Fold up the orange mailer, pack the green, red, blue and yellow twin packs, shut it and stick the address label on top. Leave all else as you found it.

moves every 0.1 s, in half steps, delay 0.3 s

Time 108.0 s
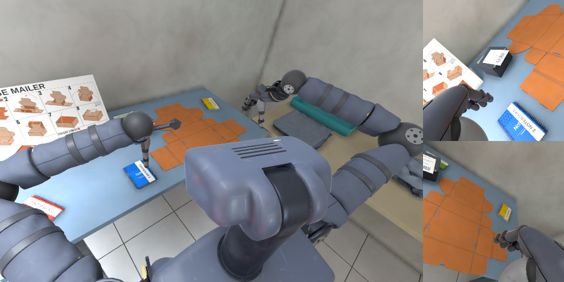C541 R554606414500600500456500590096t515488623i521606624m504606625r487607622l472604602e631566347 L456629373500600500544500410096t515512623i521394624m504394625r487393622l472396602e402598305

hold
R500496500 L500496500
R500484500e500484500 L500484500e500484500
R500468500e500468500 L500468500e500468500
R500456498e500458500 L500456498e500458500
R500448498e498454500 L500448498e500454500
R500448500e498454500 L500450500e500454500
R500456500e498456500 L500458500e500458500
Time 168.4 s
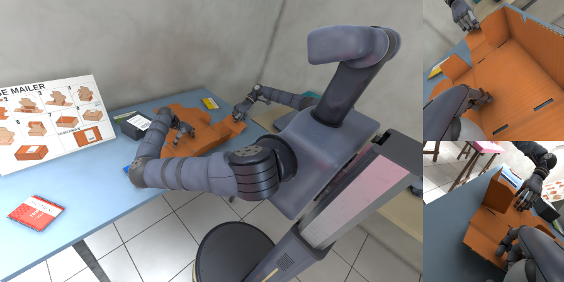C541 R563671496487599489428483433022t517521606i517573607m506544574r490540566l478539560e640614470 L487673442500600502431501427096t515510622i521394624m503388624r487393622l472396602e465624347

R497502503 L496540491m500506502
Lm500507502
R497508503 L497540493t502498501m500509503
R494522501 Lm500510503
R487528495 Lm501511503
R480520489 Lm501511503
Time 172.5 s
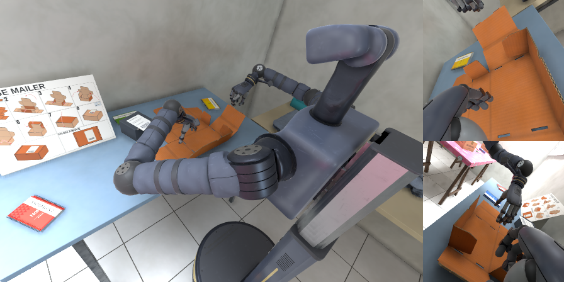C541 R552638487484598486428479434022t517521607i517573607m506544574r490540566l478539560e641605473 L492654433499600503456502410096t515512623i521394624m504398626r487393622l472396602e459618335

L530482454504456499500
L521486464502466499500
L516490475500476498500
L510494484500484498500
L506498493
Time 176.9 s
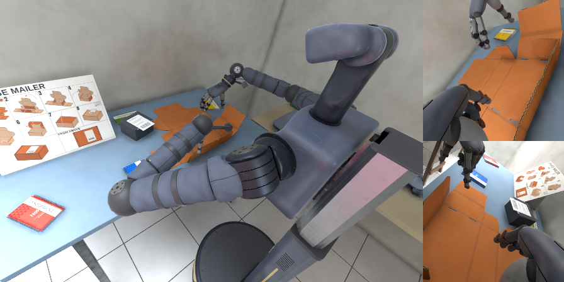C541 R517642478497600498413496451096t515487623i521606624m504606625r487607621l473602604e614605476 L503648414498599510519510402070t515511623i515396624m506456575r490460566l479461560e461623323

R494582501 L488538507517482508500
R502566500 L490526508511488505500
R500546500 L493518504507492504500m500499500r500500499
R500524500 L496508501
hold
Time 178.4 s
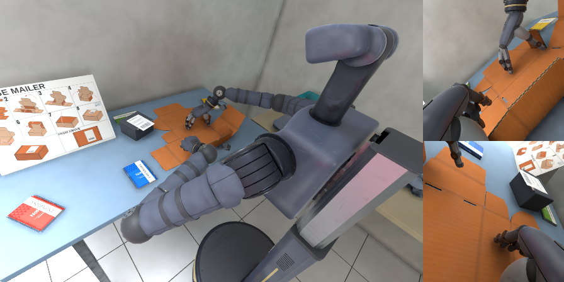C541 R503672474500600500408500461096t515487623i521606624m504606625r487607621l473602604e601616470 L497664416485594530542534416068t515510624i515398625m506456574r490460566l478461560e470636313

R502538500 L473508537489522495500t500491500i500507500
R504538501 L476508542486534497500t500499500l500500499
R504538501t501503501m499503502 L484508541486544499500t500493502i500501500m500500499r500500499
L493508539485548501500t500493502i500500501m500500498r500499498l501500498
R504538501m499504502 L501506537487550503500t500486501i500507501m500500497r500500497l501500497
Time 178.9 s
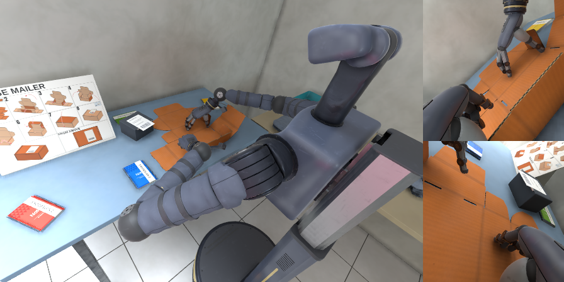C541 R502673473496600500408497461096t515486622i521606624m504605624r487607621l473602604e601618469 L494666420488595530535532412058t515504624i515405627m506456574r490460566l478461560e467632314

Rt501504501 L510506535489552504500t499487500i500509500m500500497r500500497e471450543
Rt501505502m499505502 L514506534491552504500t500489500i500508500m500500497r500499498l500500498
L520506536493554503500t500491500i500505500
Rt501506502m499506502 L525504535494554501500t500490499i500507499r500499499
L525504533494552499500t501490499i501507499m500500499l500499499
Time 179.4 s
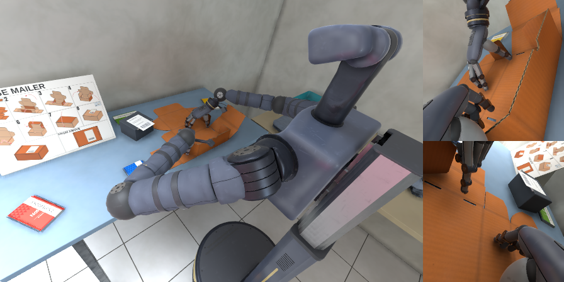C541 R502673473496600500408496461096t515485622i521606624m504604624r487607621l473602604e601618469 L494667429497598521492521402044t515494625i515413627m506456571r490460563l479461557e459620323

R504540501t501506502m498506501 L526504531493548496500t501490498i501507499
Rm498507501 L531504526490542489500t501491496i501506499m500500499r500500499
L536504523485538484500t500492496i500506499m500500498r500500498l500500499
L539504519482534481500t500494497i500505499m500500498l500500498
L541504518482532481500t500495498i500504499m500500497r500499498
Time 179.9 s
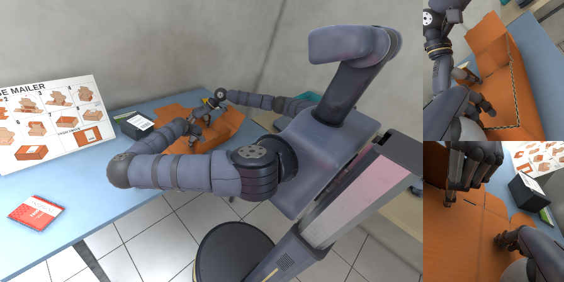C541 R503672474496600500408496461096t515487623i521606624m505605626r487607621l473602604e602618469 L502668437504599515447515416028t516483625i516424626m506456569r490459561l478460555e456610338

Rm497507500 L539506509484522482500r499499498l500499498
Rt500505502 L538506503483512484500t501499499i500499500m500499497r499499498l500499498
Rm497507500 L531506499485506486500t501502500i500497501r500499498
L525506500488506489500i500497501r500499498
Rm497508500 L516508500492504492500t500502501i500497501m500500499l500500499
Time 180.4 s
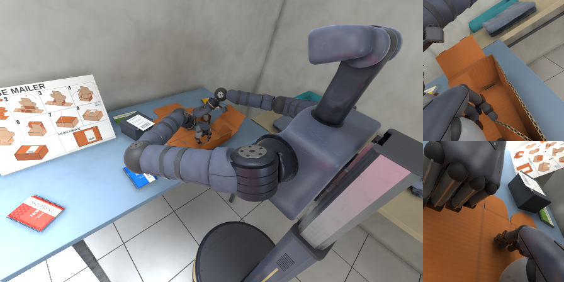C541 R503672474496600500408496461096t515488623i521606624m505606626r487607621l472602604e602618469 L514668440521598497427514433016t516474620i516431625m506456565r490458559l478459553e462614353

L510506500493502494500
L501506502i500499500
Rm497508499 Li500501500
hold
hold
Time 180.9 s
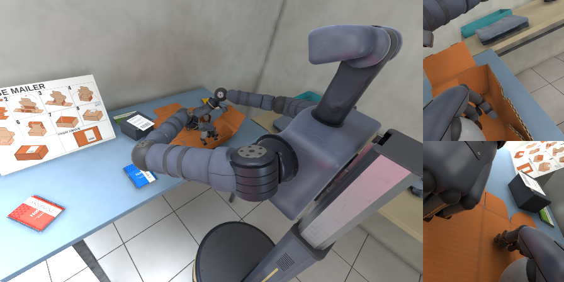C541 R503672474496600500408496461096t515488623i521606624m504606626r487607621l472602603e602618469 L521668438529595486425514436021t515477621i516427626m506455563r490457556l478459551e465616357

hold
Rt501506502m498503501 Lt501501500
Rt501507502m499500501
Rm500498502
Rm500496502
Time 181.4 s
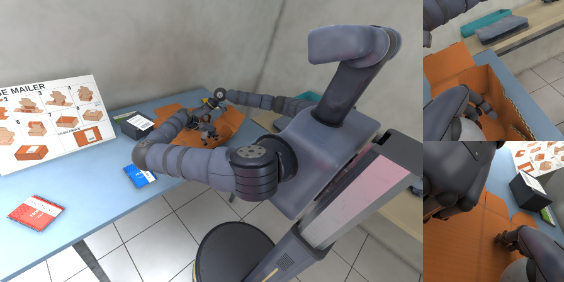C541 R502673473497600501408497461096t515486623i521606624m503612624r487607621l472602603e601618469 L521668438530594486425514436019t515476621i516428626m506455563r490457556l478459551e465616358

Rt501508502m500495502
Rm500494502
Rt501509503m501493503 L493502504
Rt501510503m501492503 L474498504508494508500
Rm501490503 L454494501519488517500e473476465
Rt501510503m501489503 L447494498520486519500t501501500
Rt501511503m501488503 L449490498519488517500
Rm501487503 L467454511512494509500
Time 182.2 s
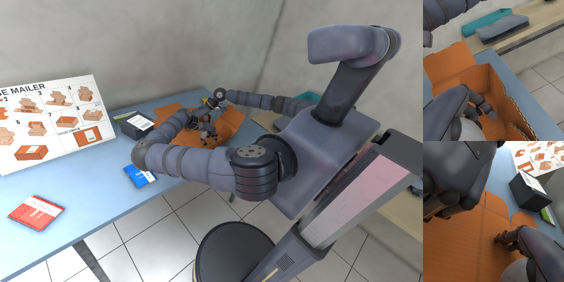C541 R502673474497600501408497461096t516486622i521606624m503613624r487607621l472603603e601618469 L519668439527596489426514435020t515476621i516428626m506455563r490457556l478459551e464616356

Rt500512503m501486503 L483412519t501497499i500503499
Rt500513503 L479398511t502485496i501516496m500500501l501500500e484444500
R508534500t500514504m501485504 L460410497500500500500t503479494i502522493e481450483
R506518499m501483504 L426448484503500503500m500499500
R509498496m502482504e503488507 L401486476507502504500t497528501i497473495m500501511r500503510l501502509
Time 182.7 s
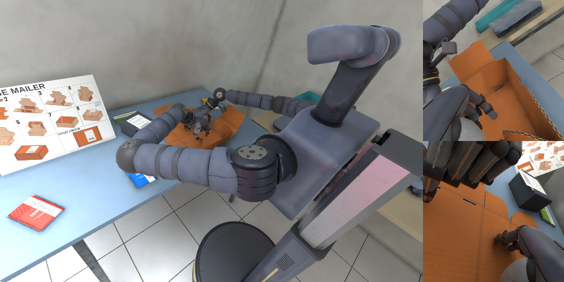C541 R502673473497600501408497461096t516485622i521606624m503612624r487607621l472603603e601618469 L509657440516599504429515431020t516476620i516429626m506455563r490457556l478459551e458607349

R519482480499492494500m502482503e516482512 L389508474508502502500t497527495i498475487
R533472458501484496500t501503500m501488501e528484513 L392520478510502502500t498518489i499482488
R543476442500478498500t500493498m500503499 L402536497511502507500t501499489i501501492
R549490433500476498500t500490497m499511498 L413550520512500511500t500492493i501508496m500500499r500500499l500500499
R549502432498474500500m499511498 L426566542512498511500t501486495i502515495m500500497r500500497l500500497
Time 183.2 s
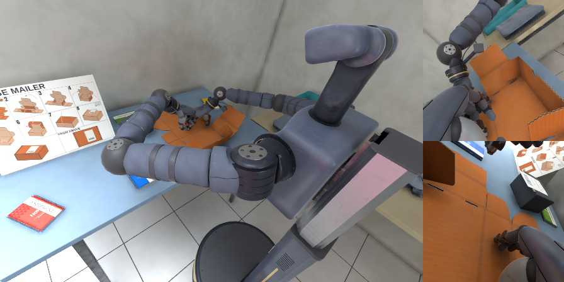C541 R504671472499600500409500459089t515498626i521606624m505596628r487607621l472603603e603616470 L488645435514599509429516432024t516481617i516427616m507456572r490460564l479461558e454601339

R546504437498476500500t500495499m499507499 L440576552512498511500t500497499i500502499m500501500r500499500l500501500
R528514461499486498500 L462576540508498510500t500504501i499495502m500500502r500500502l500500501e520532538
R510522486 L480570524506498508500r500500502e517528525
R500524498 L491554510e511522513
R500522500 L498540501
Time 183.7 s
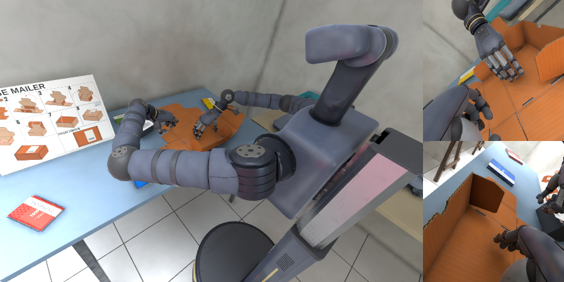C541 R516668455500600501420500440096t515489623i521606624m504605626r487607621l472603603e613616472 L466659442507598519427518434012t517472604i518435605m506456572r490460564l479461558e457609342

R500520500 L500520500i500499500
R502528500m500501500
R502534500
R502540500m500502501 L498504501
hold
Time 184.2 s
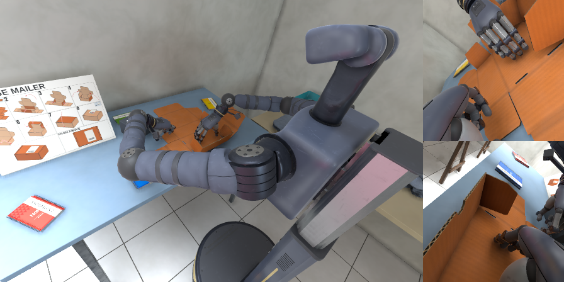C541 R517672453499600500421499439096t515487623i521606624m504605625r487607621l472603603e614619471 L463672445503597522427518434022t517479606i517428607m506456575r490460566l478461559e460614346

R504538501502498492500t499503501m499503502
hold
R504538501t499504501m498504502
Rm498505502
Rt499505501
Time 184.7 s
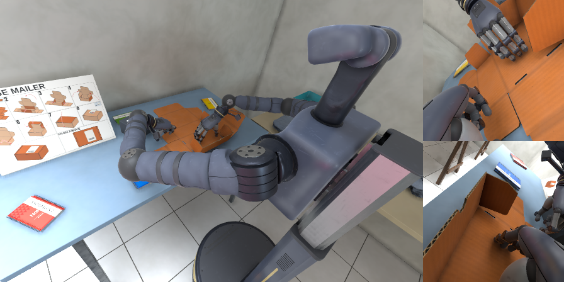C541 R517673453496600500421497439096t516485622i521606624m505604624r487607621l472603603e614620470 L463672445503597522427517434022t517479606i517427607m506456575r490460566l478461559e460615346

Rt499505502m498506502 L495504505
Rt499506502 L492506506
R504540501502500490500m498506502 L492508506
Rm498507502
R502540500t499506502
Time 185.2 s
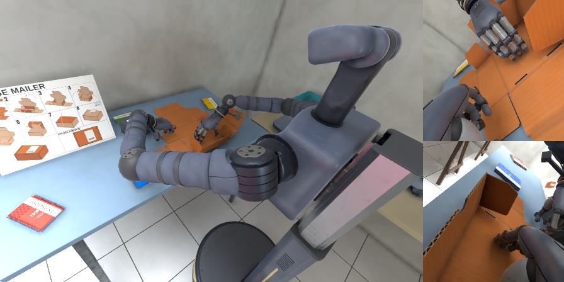C541 R517673453496600500421496439096t516486622i521606624m504605625r487607621l472603603e614620470 L463672445503597522427517434022t517479606i517427607m506456575r490460566l478461559e460615346

hold
Rm498507501
Rt498505501m498507500 L495514505
L494526507
L496528507
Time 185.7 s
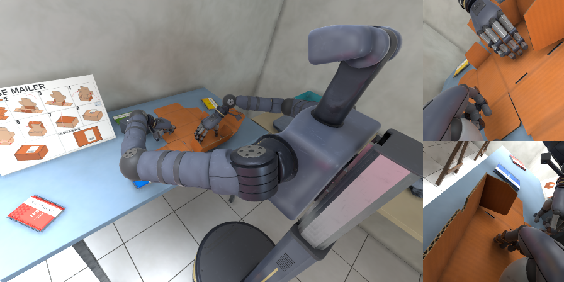C541 R517672453495600499421496439096t515487623i521606624m504605626r487607621l472603603e615620470 L463672445503597522427517434022t517479606i517427607m506456575r490460566l478461559e460615347

Rt499506502m497508500 L498520508
L502512511
L505508514
L507508514
R498540500 L505506512
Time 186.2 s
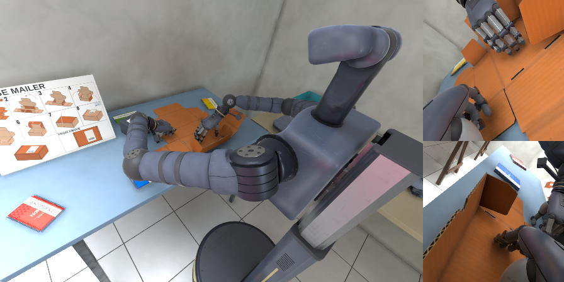C541 R517672453496600500421496439096t515488623i521606624m504606626r487607621l472603603e615620470 L463676446503597522427517433023t517479606i517427607m506456575r490460566l478461559e461617348

L504502509t500499501
R499540498m497509499 L504498509
R499540498 L502492509
R497540497 L502486509
Rm497510500 L504480511t501496498
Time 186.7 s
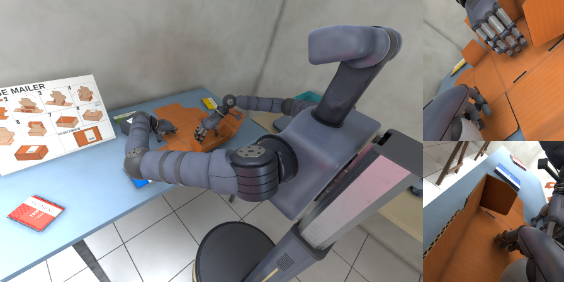C541 R517672453495600499421496439096t515487623i521606624m504605626r487607621l472603603e615620470 L465676448502598522427517433024t516481607i517427607m506456575r490460566l478461559e462617349

Rm497511500 L507476514
Rt499507502 L510476517t500495497
R499540498m497512500 L512478517t500494497e496482507
Rt499508502m497513499 L516480518
L518482521t500494498
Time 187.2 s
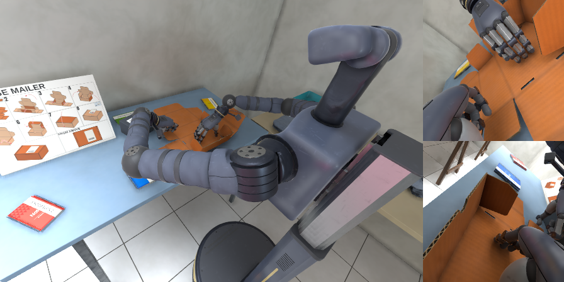C541 R517672453496600500421496439096t515487623i521606624m504604625r487607621l472603603e614620470 L466670449502597522428517433025t517482607i517427607m506456575r490460566l478461559e461615349

Rm497514499 L519486523
Rt500510503m499508500 L517492523t501495499
Rt500511503m499504501 L501500506t501496500
R503536503m500500501 L480510487
Rt500512503m501496502 L468524478t501498501
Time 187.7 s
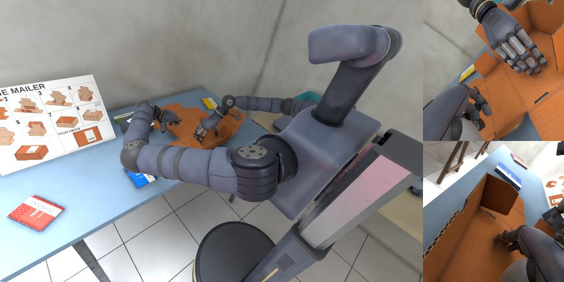C541 R517673452497600500421497439096t514485622i521606624m502614624r487607621l472603603e614620470 L469663452502597522428517433021t516478605i517427607m506456575r490460566l478461559e460611351

R505536503t500512503m501492502 L468534478t500502501
Rt500512503m501491503 L473542483t500504501
R503536503i499498500m501488503 L479542487
Ri499498501m501485504 L487530495
R505536503m502483504
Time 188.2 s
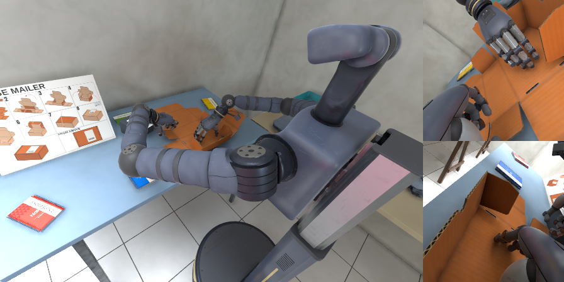C541 R517673453498600501421499439096t515486622i522607624m502619623r487607621l472603603e614619470 L465667447503597522427518434019t517476606i517427607m506456575r490460566l478461559e459612348

Ri499498501m502481504
Rm502479504
Rm502477504
Rt499514503m502476504 L499510506
Rm502475504 L502524509
Rt498514504m502474504 L507530512
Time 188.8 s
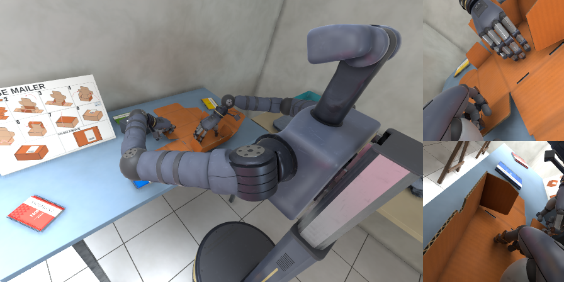C541 R517673452497600500421498439096t516484622i521606624m503616623r487607621l472603603e613619470 L463672446503597522427518434022t517479606i517427607m506456575r490460566l478461559e460615347

Rm502474504 L514522518e505502515
Rt498513503i498499500m502474503 L518508521
Rm502475503 L517496523
Ri499500500m502476503 L516484520
Rt497513503i500501500m502477504 L511468515
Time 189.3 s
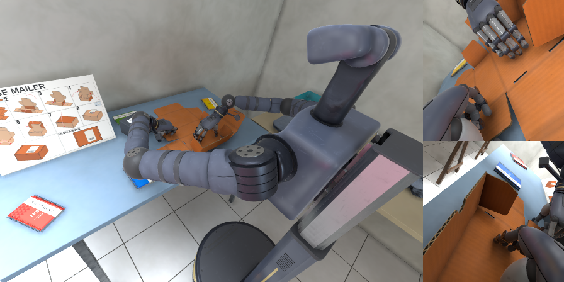C541 R516673452496600500421497439096t516484622i521605624m503609624r487607621l472603603e614620470 L465676448503597522427518434022t517479606i517427607m506456575r490460566l478461559e462617349

Rt497511503i501501500 L512458517
Rt496510502 L523462526
Rt497508501i501500500 L534472537t499500500
Rt496507501m502482503 L541480543
R510540502 L543490543
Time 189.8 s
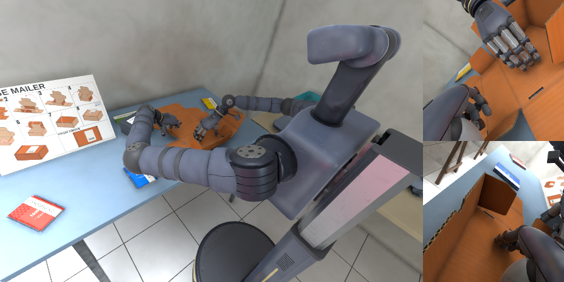C541 R516672453495600500421496439096t515486622i520606624m504603625r487607621l472603603e614620470 L470668453503597522427518433022t517479606i517427607m506456575r490460566l478461559e461613352

Rm502482503 L543504545e517496539
Rm502483503 L539516544e521500540
Rm502484503 L536530539e524510537
Rm502485503 L531540532
L521542525
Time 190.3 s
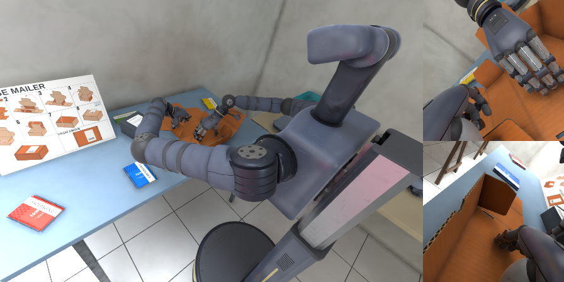C541 R516672453496600500421496439096t515487622i521605624m504603626r487607621l472603603e614620470 L481664463503597522427517434023t516479606i517427607m506456575r490460566l478461559e464611360

Rm502486503 L510536517
Rt498505501 L505530512
Rm502487503 L503520507t501499500
hold
Rm503488503 L497510503
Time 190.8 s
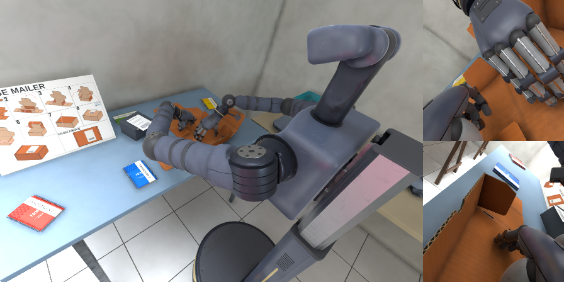C541 R516672453495600500421496439096t514487622i521605624m504604626r487607621l472603603e614620470 L488673469503597522427517434022t516479606i517427607m506456575r490460566l478461559e470615368

Rm503489503 Lt501500501
L494488499
Rm502490502 L484442490
Rm502490502 L467408474499500498500e455450465
Rm502491502e492502498 L458410453495502495500e452448452
Rt498505501 L452432433492502492500
